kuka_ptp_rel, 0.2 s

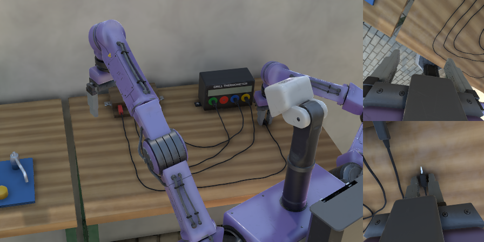R joints 128 69 66 106 -46 -113 95, 500 -354 16, 16 -7 -98, -40 -92 0, 22. L joints 147 3 15 33 53 -153 71, 542 224 284, 0 0 -100, 0 -100 0, 94. Torso joints 483. Base. Camera -641 915 1227, 63 -50 -59, -61 -79 3

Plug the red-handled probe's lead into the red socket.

R: PTP_REL {A1 -0.01, A2 -0.07, A3 0.00, A4 -0.07, A5 0.05, A6 0.00, A7 -0.01}
R: GRIP(0.0)
L: PTP_REL {A1 -0.04, A2 -0.01, A3 0.00, A4 -0.06, A5 0.04, A6 -0.06, A7 0.05}
